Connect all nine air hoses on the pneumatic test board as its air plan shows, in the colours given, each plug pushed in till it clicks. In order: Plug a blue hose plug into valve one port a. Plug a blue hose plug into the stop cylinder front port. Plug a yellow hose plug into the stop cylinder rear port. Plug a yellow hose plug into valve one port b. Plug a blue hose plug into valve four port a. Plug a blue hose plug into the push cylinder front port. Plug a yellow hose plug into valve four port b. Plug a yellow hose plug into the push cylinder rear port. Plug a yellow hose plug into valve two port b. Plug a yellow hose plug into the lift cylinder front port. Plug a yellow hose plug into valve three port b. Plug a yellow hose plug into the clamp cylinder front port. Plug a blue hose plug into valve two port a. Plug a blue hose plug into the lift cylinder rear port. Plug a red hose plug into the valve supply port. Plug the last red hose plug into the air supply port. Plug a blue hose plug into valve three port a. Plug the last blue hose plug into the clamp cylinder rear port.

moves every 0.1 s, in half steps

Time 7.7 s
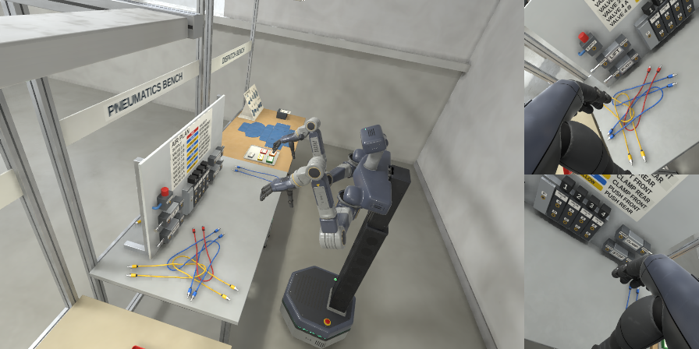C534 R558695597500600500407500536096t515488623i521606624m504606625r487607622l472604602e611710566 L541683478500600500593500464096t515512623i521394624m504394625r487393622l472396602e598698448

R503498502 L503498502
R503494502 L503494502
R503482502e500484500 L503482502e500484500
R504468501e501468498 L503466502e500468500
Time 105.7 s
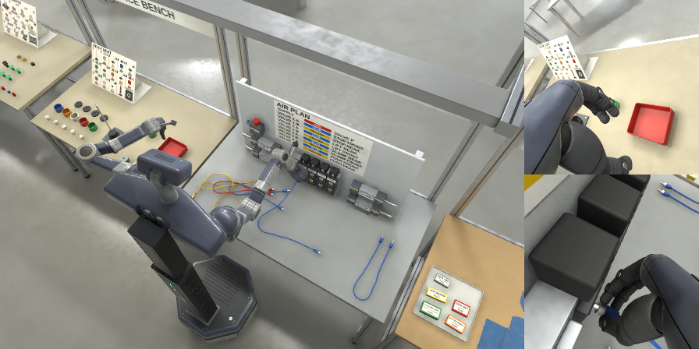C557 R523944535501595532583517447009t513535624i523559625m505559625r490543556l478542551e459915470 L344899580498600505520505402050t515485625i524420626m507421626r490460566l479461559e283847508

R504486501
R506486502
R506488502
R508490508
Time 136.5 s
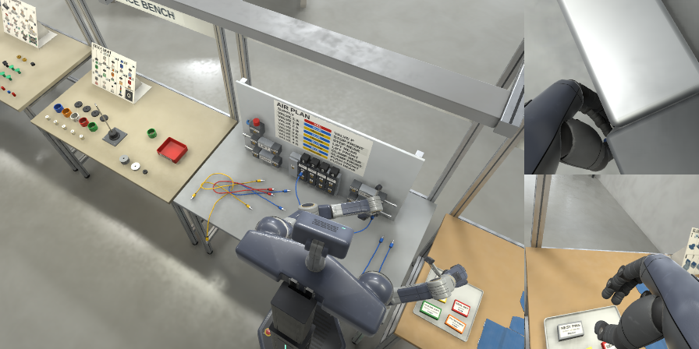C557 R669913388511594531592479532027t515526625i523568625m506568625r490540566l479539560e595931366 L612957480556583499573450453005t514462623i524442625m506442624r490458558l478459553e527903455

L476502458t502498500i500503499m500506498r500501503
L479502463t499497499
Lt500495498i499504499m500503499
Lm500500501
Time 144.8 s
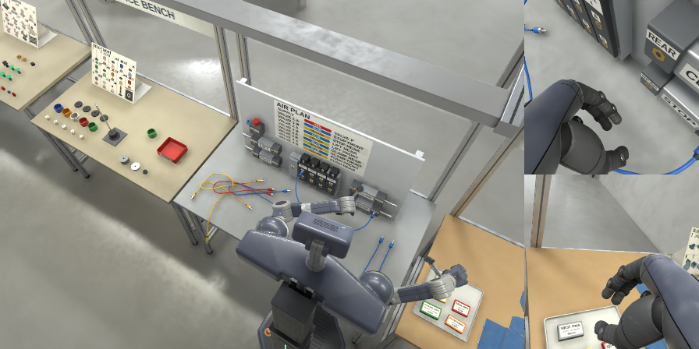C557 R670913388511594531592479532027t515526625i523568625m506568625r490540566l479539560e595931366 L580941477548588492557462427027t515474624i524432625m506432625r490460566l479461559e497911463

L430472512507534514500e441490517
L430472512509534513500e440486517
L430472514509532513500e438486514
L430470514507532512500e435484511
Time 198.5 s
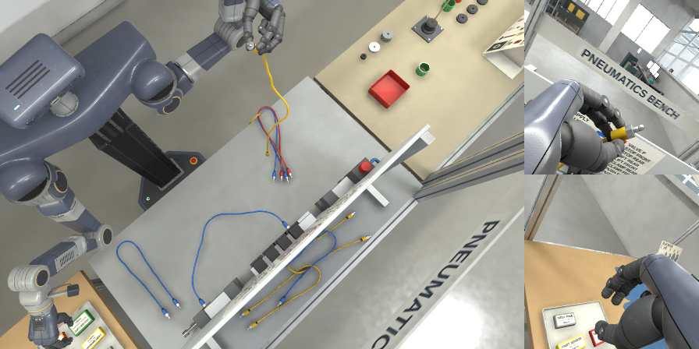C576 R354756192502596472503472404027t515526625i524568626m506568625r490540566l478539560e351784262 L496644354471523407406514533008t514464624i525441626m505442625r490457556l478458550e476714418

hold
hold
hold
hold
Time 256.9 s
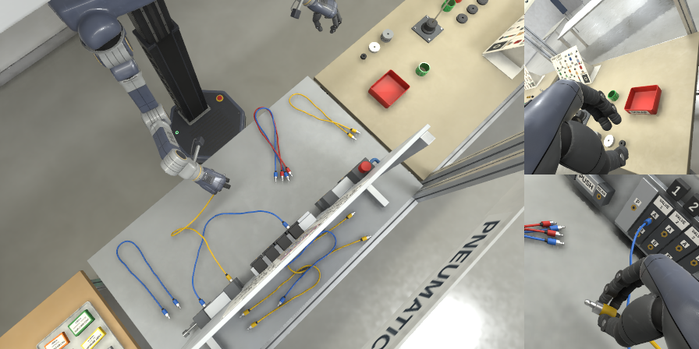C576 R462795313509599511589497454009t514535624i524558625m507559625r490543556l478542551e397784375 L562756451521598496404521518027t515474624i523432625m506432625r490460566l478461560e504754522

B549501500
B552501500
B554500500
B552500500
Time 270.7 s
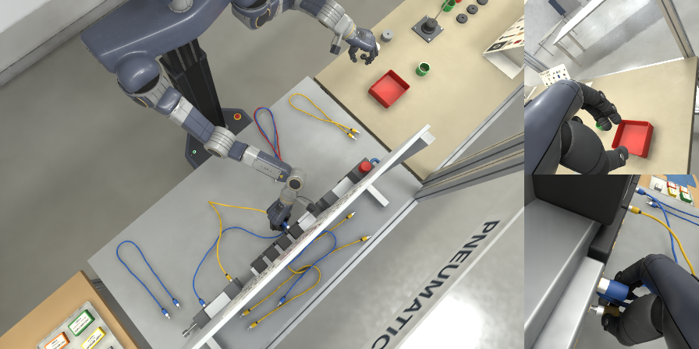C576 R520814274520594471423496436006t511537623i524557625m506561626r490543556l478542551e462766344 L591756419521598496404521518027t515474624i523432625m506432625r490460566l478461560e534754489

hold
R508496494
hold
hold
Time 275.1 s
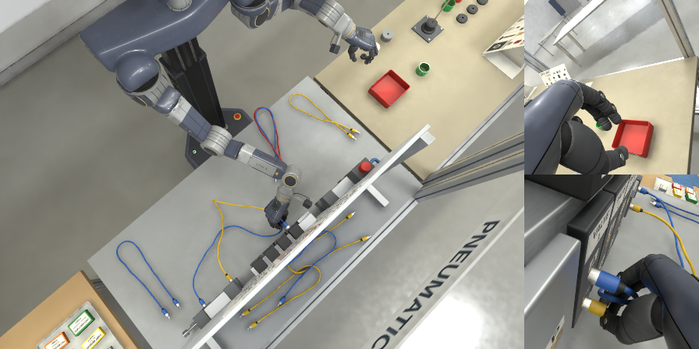C576 R518815276522593469425496434002t512536624i523556625m507551625r490542556l478542551e458770345 L590756420521598496404521518027t515474624i523432625m506432625r490460566l478461560e534754489

R510498490
R502498498
R498500504
R496500506
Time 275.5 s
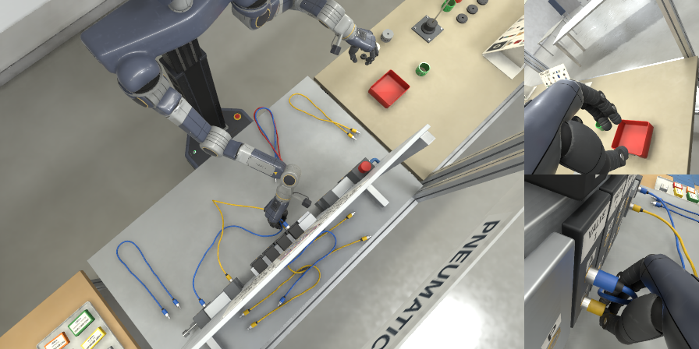C576 R518815276523592469425496433002t513536624i523557625m507551625r489543556l478542551e457772346 L591756419520598496404521518027t515474624i523432625m506432625r490460566l478461560e534754489

R496500508
R496500506
hold
hold
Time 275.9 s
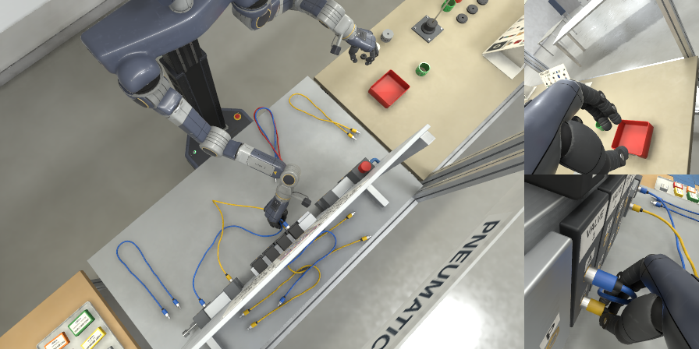C576 R518815276524592468426496433002t513536624i523557626m507551625r489543556l478542551e456772347 L591756419520598496404521518027t515474624i523432625m506432625r490460566l478461560e534754489

hold
Rt505528488i498487494m498489493r500500501l501499501
Rt503510496i500498498m500502498r501497503l501498503
Rt502493500i501509500m499513501r500498505l501497506
Rt501488500i500510500m498515501r500498508l500499505
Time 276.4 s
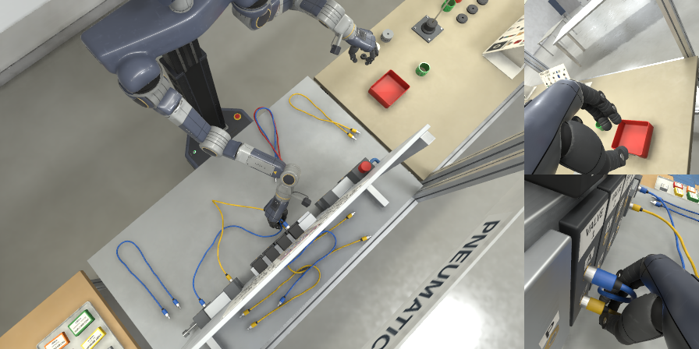C576 R518816277524592469426496433006t514537624i524560625m508555624r490540559l479540554e456772347 L591756419520598496404521518027t515474624i523432625m506432625r490460566l478461560e534754489

Rt501486501i500509500m498515501l500499503
Rt500492500i500507500m499507500r500500504l500500502
Rt500498500r500500502
R496498500t500501500m500499500l501500502
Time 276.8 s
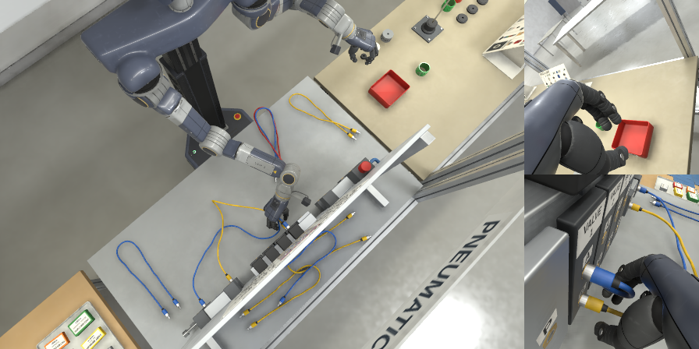C576 R518815277523592469426496433029t515525624i524570625m506569625r490540565l478539558e456773347 L591756419520598496404521518027t515474624i523432625m506432625r490460566l478461560e534754489

R490484508
R482462518l501500502
R464444518502496502500i500499500l500500501
R442434514502488504500i500498500
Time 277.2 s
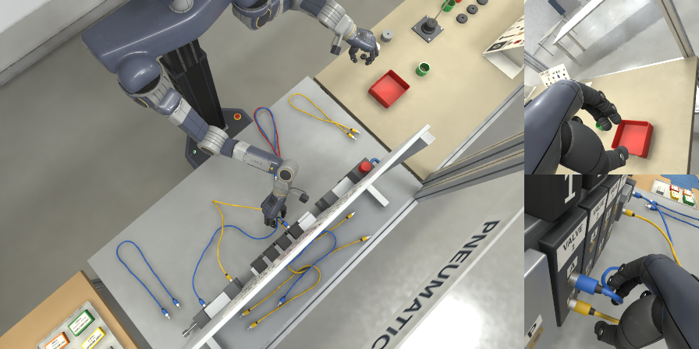C576 R514809280523592470427496432029t515526624i524572626m506568625r490540566l479539559e452776349 L591756419520598496404521518027t515474624i523432625m506432625r490460566l478461560e534754489

R426434508502482508500i500496500
R416444498504478512500i500497500
R412452491504474512500
R410454487502474514500
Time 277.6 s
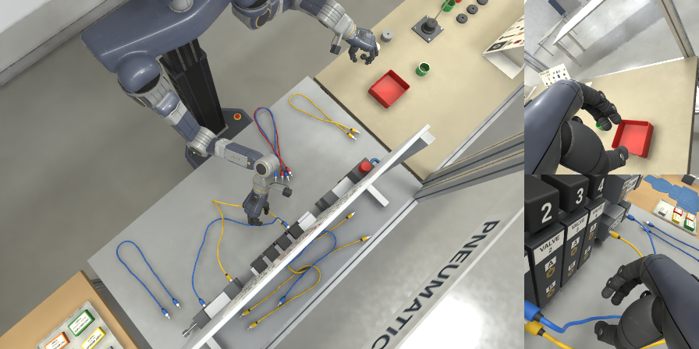C576 R497796280521595476439494421027t515526624i524568626m506568625r490540566l479539559e441783351 L591756419520598496404521518027t515474624i523432625m506432625r490460566l478461560e534754489

R410454487502474514500
R410454487502476512500
R410454487500476512500
R412454485500476514500
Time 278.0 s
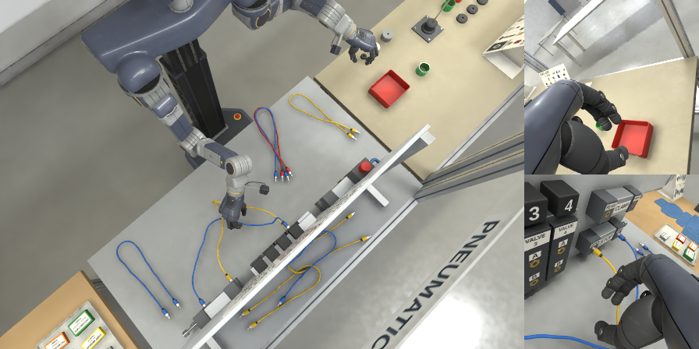C576 R477786278517597480456489411027t515526624i524568626m506568625r490540566l479539559e432786352 L591756419520598496404521518027t515474624i523432625m506432625r490460566l478461560e534754489

R412454485500478514500
R412454485500478512500
R412454485498478512500
R412454485498478512500
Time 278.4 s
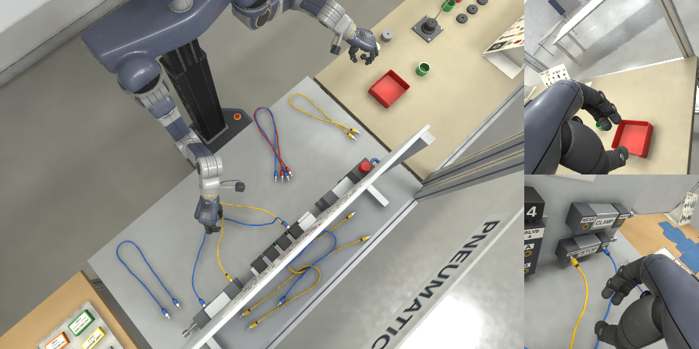C576 R458775274511598482473486405027t515526624i524568626m506568625r490540566l479539559e427787350 L591756419520598496404521518027t515474624i523432625m506432625r490460566l478461560e534754489

R412452485498478510500
R412452485498478510500
R412454485496480512500
R412454485496480512500
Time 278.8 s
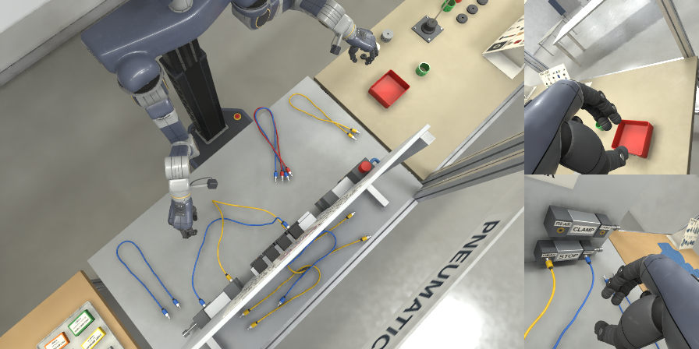C576 R442766271506598482488483402027t515526624i524568626m506568625r490540566l479539559e425785344 L591756419520598496404521518027t515474624i523432625m506432625r490460566l478461560e534754489

R412454485496478510500e478482448
R412454485494478510500
R436466490496486508500
R474486496
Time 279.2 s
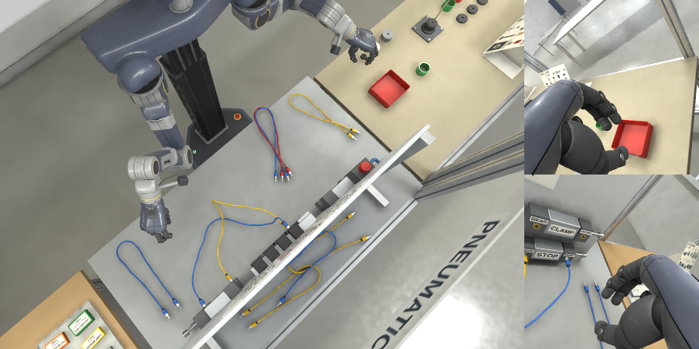C576 R423757268502598479505479402027t515526624i524568626m506568625r490540566l479539559e421781334 L591756419520598496404521518027t515474624i523432625m506432625r490460566l478461560e534754489

R496498500
R500500502500500500500
hold
hold
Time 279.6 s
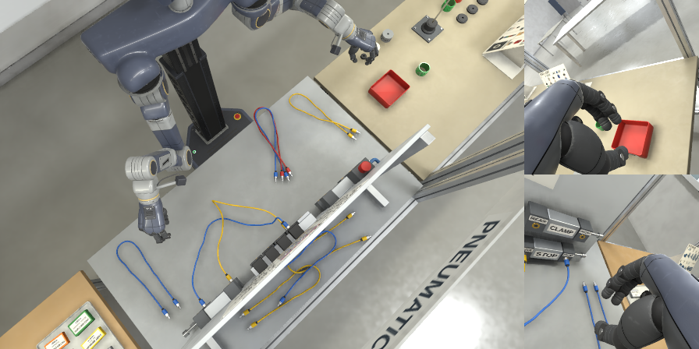C576 R422756267501598479507479402027t515526624i524568626m506568625r490540566l479539559e420781333 L591756419520598496404521518027t515474624i523432625m506432625r490460566l478461560e534754489

B500496500
B500487500
B499476500
B499465500
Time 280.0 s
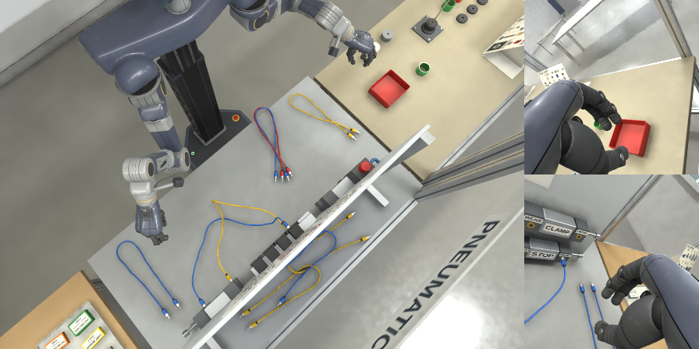C576 R419755265501598479507479402027t515526624i524568626m506568625r490540566l479539559e416781330 L588756417520598496404520518027t515474624i523432625m506432625r490460566l478461560e530754485

B499455500
B499447500
B499441500
B499437500
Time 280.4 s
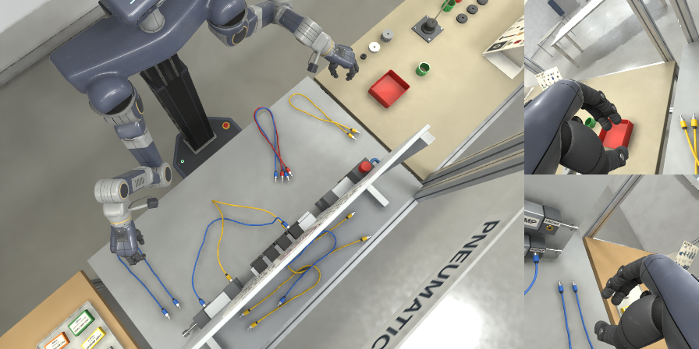C576 R400756249501598479506479402027t515526624i524568626m506568625r490540566l479539559e399781315 L570756401521598496404521518027t515474624i523432625m506432625r490460566l478461560e513754471

B499436500
B499437500
B499440500
B499445500
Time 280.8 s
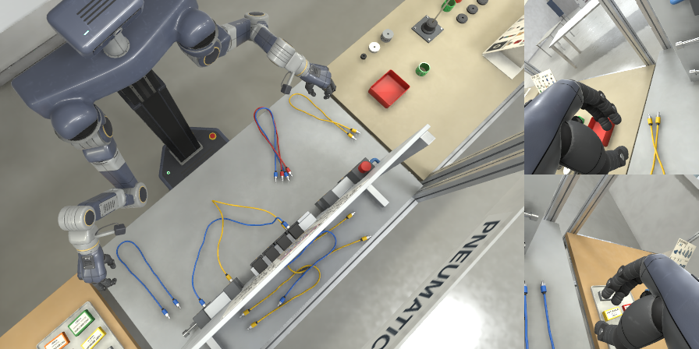C576 R382756233501598479506479402027t515526624i524568626m506568625r490540566l479539559e379781297 L551756385521598496404521518027t515474624i523432625m506432625r490460566l478461560e492754453

B499451500
B500460500
B500470500
B500481500
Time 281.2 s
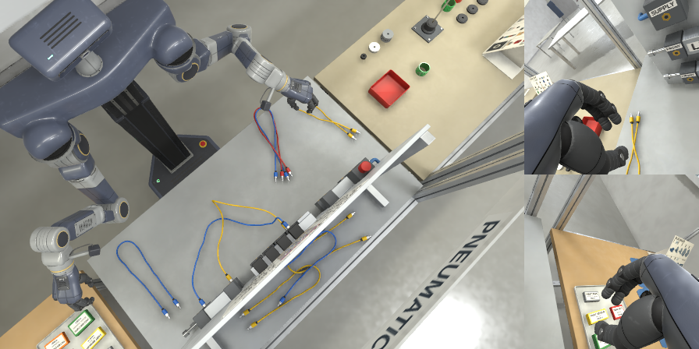C576 R365756219502598480506480402027t515526624i524568626m506568625r490540566l479539559e365781285 L534755370521598496404521518027t515474624i523432625m506432625r490460566l478461560e478754441

hold
hold
hold
hold
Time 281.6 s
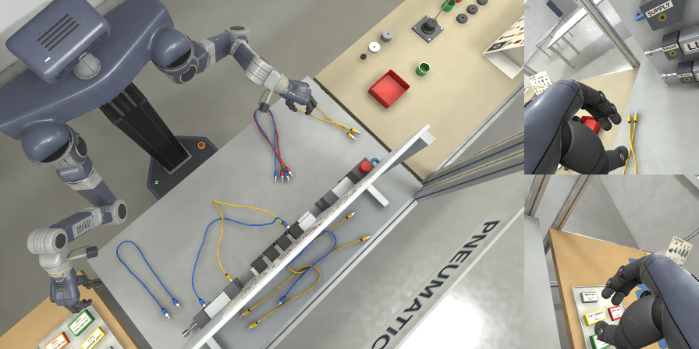C576 R365756218501598479507479402027t515526624i524568626m506568625r490540566l479539559e364781284 L534756370520598496404521518027t515474624i523432625m506432625r490460566l478461560e477754440

hold
hold
hold
hold
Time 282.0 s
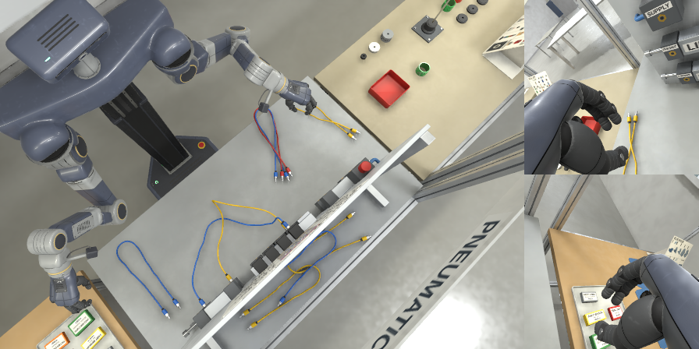C576 R364756218501598479506479402027t515526624i524568626m506568625r490540566l479539559e364781284 L534756370521598496404521518027t515474624i523432625m506432625r490460566l478461560e477754439

hold
L486536482498498504500
L472574458496494508500
L464586446494494508500e484548468
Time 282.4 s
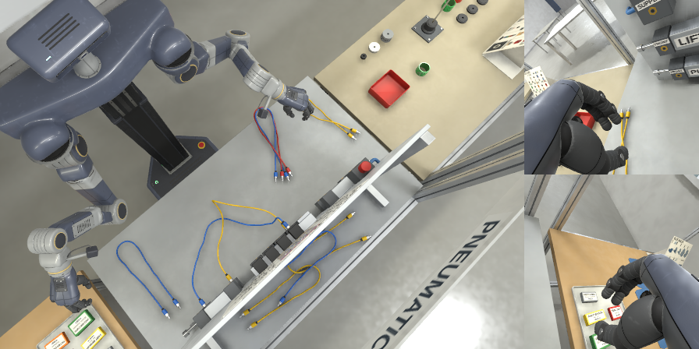C576 R365756218501598479506479402027t515526624i524568626m506568625r490540566l479539559e364781284 L531764366517598495403518516027t515474624i523432625m506432625r490460566l478461560e475759436

L464584448496494508500e482544470
L466586450496494508500e480544468
L466586452494494510500e476544468
L466586452494492510500e476540468
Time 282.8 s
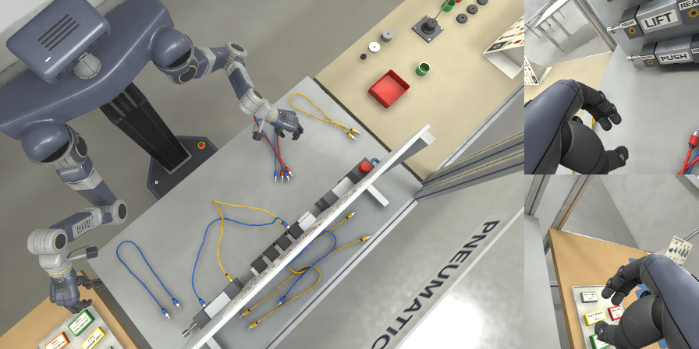C576 R365756218501598479506479402027t515526624i524568626m506568625r490540566l479539559e364781284 L524781355512599492402513511027t515474624i523432625m506432625r490460566l478461560e471769430

L468586452494492508500e474538466
L466586450494494508500e472536468
L466584452494494508500e474532468
L470578456494494508500e476528468
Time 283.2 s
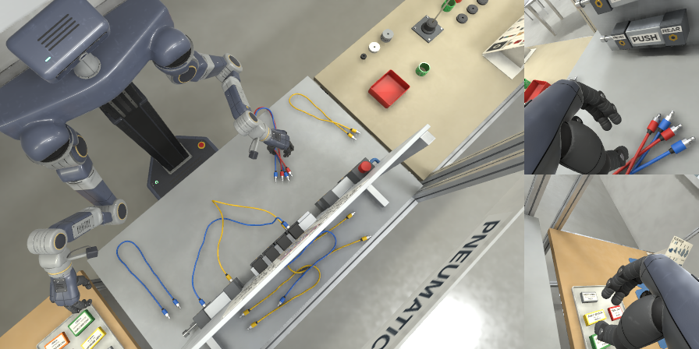C576 R365756218501598479506479402027t515526624i524568626m506568625r490540566l479539559e364781284 L516802343505599488400506505027t515474624i523432625m506432625r490460566l478461560e465777423

L474568462496494506500e480524472
L482540478
L494512494498500502500
hold
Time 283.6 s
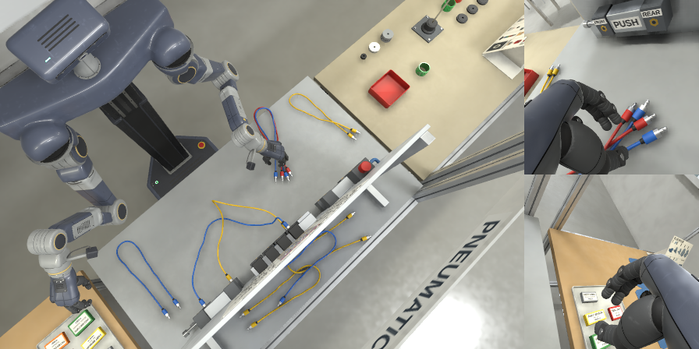C576 R365756218501598479506479402027t515526624i524568626m506568625r490540566l479539559e364781284 L512812337503599487400503502027t515474624i523432625m506432625r490460566l478461560e462780419

hold
hold
hold
L504530480t500498500i500501500m500501500
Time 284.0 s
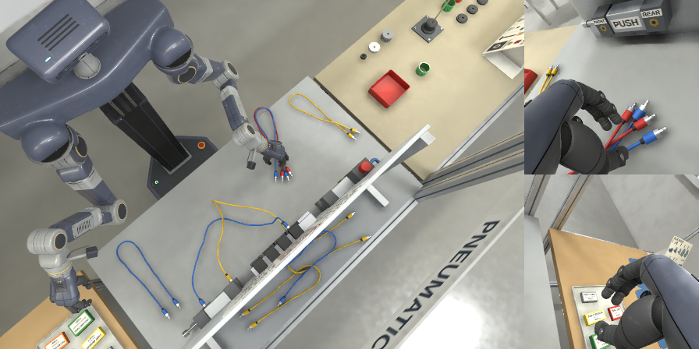C576 R365756218501598479506479402027t515526624i524568626m506568625r490540566l479539559e364781284 L513812337502599486400503502027t515474624i523432625m506432625r490460566l478461560e462780419

L508562460500502500500t501490498i500505499m500505499r500500499l501500498
L508572462t500497500i500501500m500501500r500500501l501500500
L506564476t501490498i500505499m500505499r500500499l500500498e500506482
L502548490t499502501i500501500m500501500r500500501l500500501e500502492
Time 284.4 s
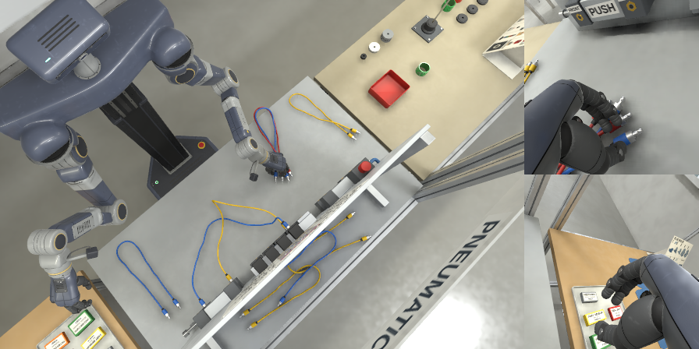C576 R365756218501598480506479402027t515526624i524568626m506568625r490540566l479539559e364781284 L514827330502599486400502503015t516466623i523436625m506436624r490460565l479461559e462782413

L498532498t500496499i500503499m500503499r500500499l500500499
L498518502t501488496i499506498m500506498r500500497l500500498
L498510502500500500500t500504501i500499501m500496502r500500501l500500501
Lt499507502m500495503l500500501
